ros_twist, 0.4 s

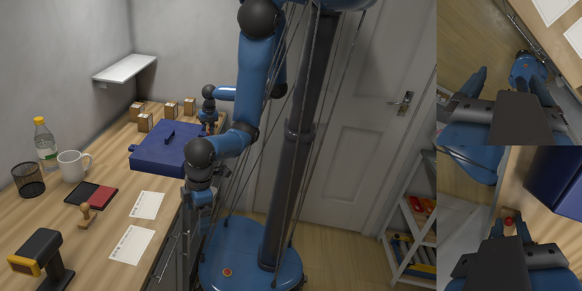R 305 -226 848, 0 0 -100, 87 49 0, 30. L 160 510 1000, 0 0 -100, 56 -83 0, 94. Base. Camera 11 1117 1639, 14 -83 -53, -98 -21 6

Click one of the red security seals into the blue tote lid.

right_twist: {linear: {x: 0.000, y: 0.000, z: -0.002}, angular: {x: 0.00, y: 0.00, z: 0.00}}
right_gripper: {position: 0.000}
left_twist: {linear: {x: 0.000, y: 0.000, z: 0.000}, angular: {x: 0.00, y: 0.00, z: 0.00}}
left_gripper: {position: 0.094}
cmd_vel: {linear: {x: 0.000, y: 0.000}, angular: {z: 0.000}}
